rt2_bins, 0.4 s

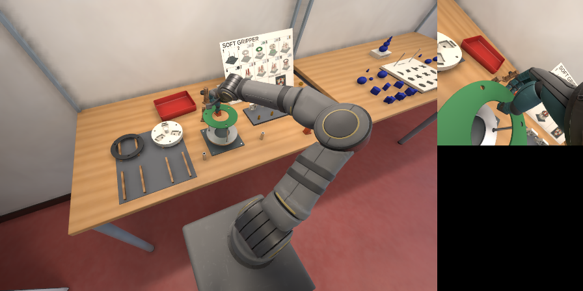R 550 -74 150, 11 1 -99, 99 1 11, 30, tips 12 16 105, 17 59 106, 3 59 106. Base. Camera 8 130 664, 55 -22 -80, -38 -93 0

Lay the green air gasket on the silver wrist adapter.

0 128 127 126 127 129 127 206 128 128 128 128 128 128 128 128 128 128 128 128
